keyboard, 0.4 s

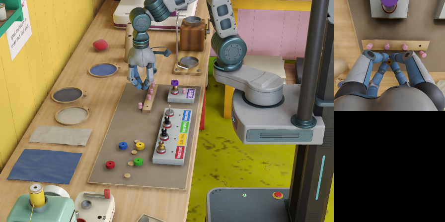R -105 1033 1823, 0 100 0, -78 0 -62, 11, tips 0 -15 156, 15 0 157, 0 15 157, -15 0 156. Base. Camera 1096, -1 54 84, 100 1 0

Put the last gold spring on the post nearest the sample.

> d46 r32 s75 x11
